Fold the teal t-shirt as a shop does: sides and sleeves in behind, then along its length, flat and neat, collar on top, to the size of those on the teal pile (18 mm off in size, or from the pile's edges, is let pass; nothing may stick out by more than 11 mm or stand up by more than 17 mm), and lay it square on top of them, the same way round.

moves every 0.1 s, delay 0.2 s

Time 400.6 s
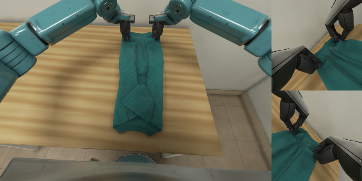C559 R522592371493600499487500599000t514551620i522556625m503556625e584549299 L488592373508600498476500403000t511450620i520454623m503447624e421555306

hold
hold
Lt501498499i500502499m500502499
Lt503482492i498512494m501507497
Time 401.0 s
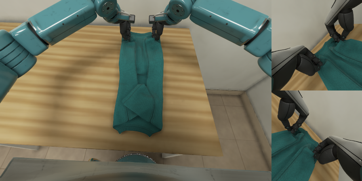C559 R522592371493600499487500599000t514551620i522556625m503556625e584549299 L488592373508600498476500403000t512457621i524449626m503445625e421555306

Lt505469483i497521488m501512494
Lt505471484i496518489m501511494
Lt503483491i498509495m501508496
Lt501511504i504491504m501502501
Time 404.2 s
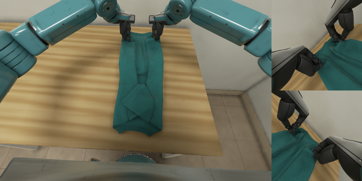C559 R522592371493600499487500599000t514551620i522556625m503556625e584549299 L488592373507600498476500403000t513454619i524457623m503450626e421555306

L500500501t500504501i501494502m500499500
L500499502t500503501i501492502m500497500
L500498503t500506502i501487503m500490501
L500498505t501502502i500491501m500494500
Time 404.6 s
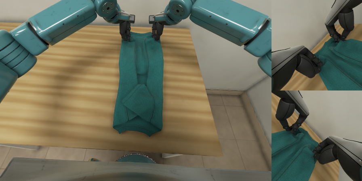C559 R522592371493600499487500599000t514551620i522556625m503556625e584549299 L488592373507600498476500403000t512462621i524450626m504449625e421555306

L500498506t502506502i500487502m500491500
L500498506t502501501i499495499m500499500
L500499506501500500500t501505501i499492499m500495500
L500499507t501501501i499493500m500499500
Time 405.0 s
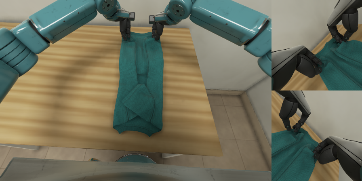C559 R522592371493600499487500599000t514551620i522556625m503556625e584549299 L488591375508600498476500403010t513467623i523443627m504440626e423554306

L500499508t501504500i499494499m500495499
L500499508t501501500i499498499m500498500
L500500507t501505500i499497498m500495500
L500501506t501502500i499498499m500498500
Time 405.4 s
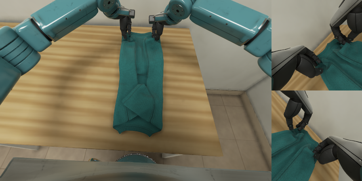C559 R522592371493600499487500599000t514551620i522556625m503556625e584549299 L488591379508600499476501403019t514470624i522435627m504437625e424554307

L500501506t501506501i500494500m500494500
L500501506t500510500i500490500m500490500
L500501505t500510500
L500501503
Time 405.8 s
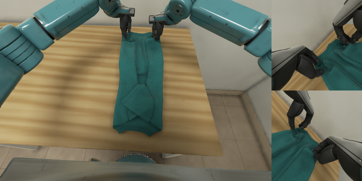C559 R522592371493600499487500599000t514551620i522556625m503556625e584549299 L488591381507600499476501403027t515474624i521432625m504432625e427553307

L500501502t500503500
hold
L500500500
hold
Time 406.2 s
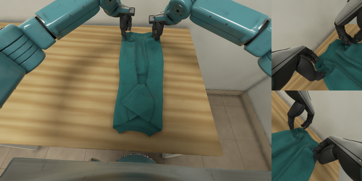C559 R522592371493600499487500599000t514551620i522556625m503556625e584549299 L488592383508600499476501403043t515482624i521424625m504424625e428553308

hold
R500501505 L500501498501500501500
R501502510501500500500 L501502496502500501500
R501504509 L500503494503500500500
R501506506 L500504494504500500500
